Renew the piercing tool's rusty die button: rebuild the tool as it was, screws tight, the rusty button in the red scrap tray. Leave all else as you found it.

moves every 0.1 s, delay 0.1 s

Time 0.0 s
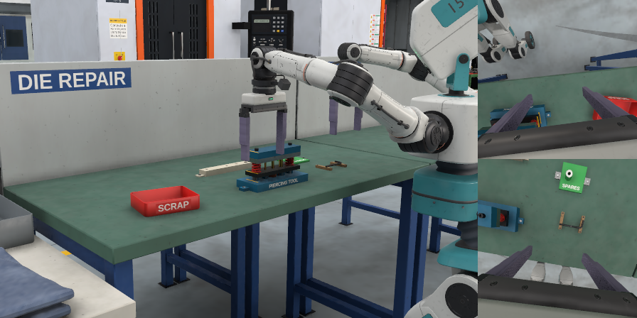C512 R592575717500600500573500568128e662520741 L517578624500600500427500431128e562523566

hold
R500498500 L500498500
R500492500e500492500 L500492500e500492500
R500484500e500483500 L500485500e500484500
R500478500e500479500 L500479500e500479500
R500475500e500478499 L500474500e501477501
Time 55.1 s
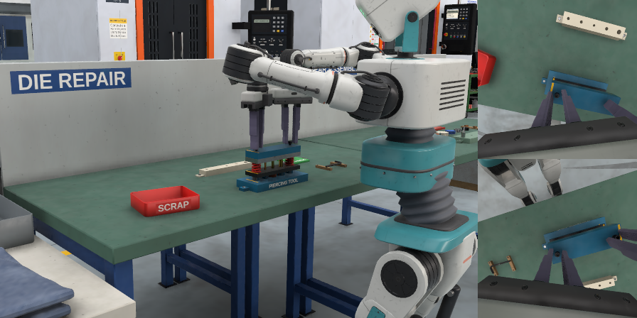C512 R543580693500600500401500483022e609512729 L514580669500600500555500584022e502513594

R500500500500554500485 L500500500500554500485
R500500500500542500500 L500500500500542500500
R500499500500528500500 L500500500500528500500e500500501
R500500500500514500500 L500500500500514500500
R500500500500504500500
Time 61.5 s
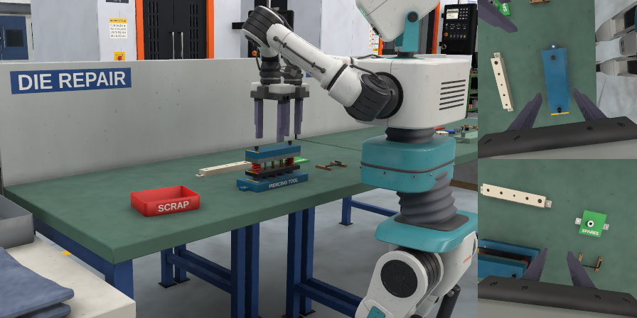C512 R548580731500600499579500562050e621524739 L526576679500600500567500426080e515491607

R506508550501552500500 L502537502e498511511
R506507548500552500500 L500538500
R506506543500552500500 L500534500
R505505536501551500500 L500528500
R503503525501543500500 L500521500
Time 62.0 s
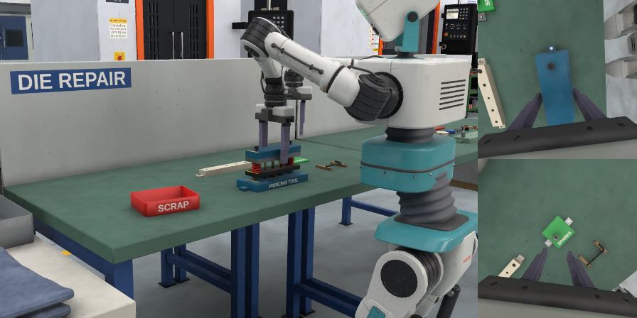C512 R552584756500600499597499476050e624525741 L529593681500600500566500425080e514498613

R501502515501532500500 L500514499500500500462
R500501507501518500500 L499507499
hold
hold
hold
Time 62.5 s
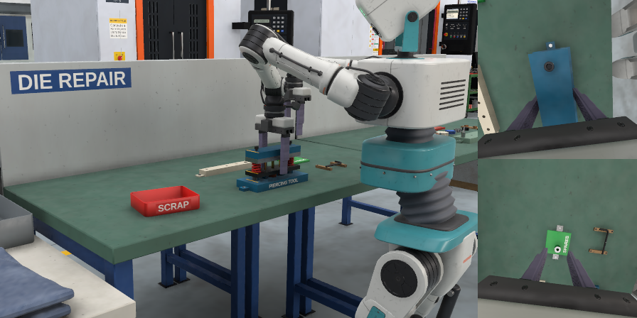C512 R553585766500600499565499424050e623526740 L528601681500600500566500425080e513501615

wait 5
L500499501500498500500
hold
L500499501500500500500
L500499501500503500500
L500499501500502500500
L500499500500500500500
L500497500
L500494501
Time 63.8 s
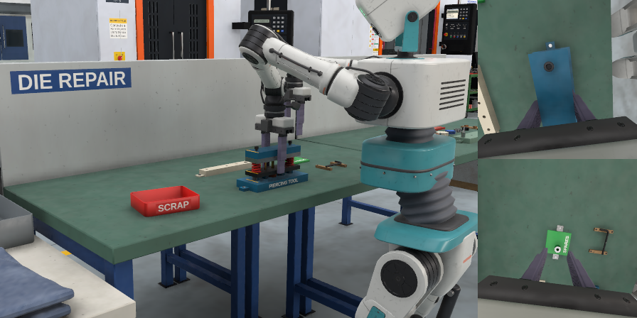C512 R553585766500600500566500425050e623525740 L528601681500600500566500425056e513502615

L500492501
L500489501
L500486501
L500483501e504489497
L500481501e504488496
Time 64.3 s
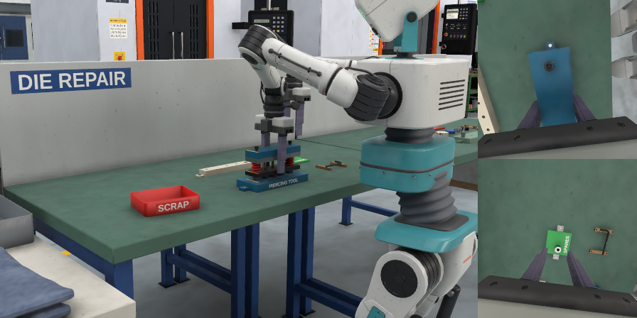C512 R553585766500600500566499425050e623526740 L528601681500600499566499425056e513502615

L500482501
L501477501
hold
hold
hold
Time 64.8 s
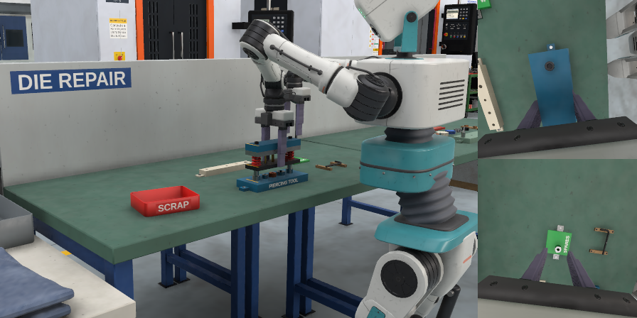C512 R553585766500600500566500425050e623525740 L528596681500600500566499425056e514498613

hold
hold
hold
L501489500
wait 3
L501483500
L501475500
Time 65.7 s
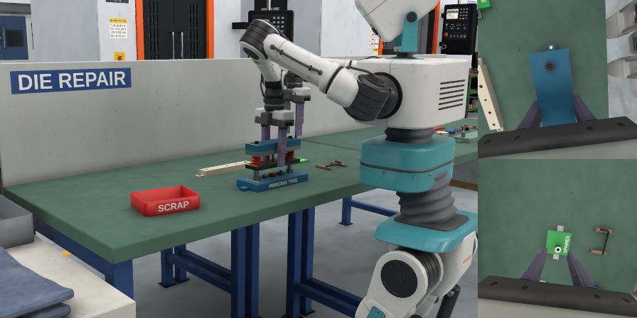C512 R553585766500600500566499425050e623526740 L528596681500600499566499425056e514498613

L501464501
L501458501
L498459504
L493465510
L484477520e505501512
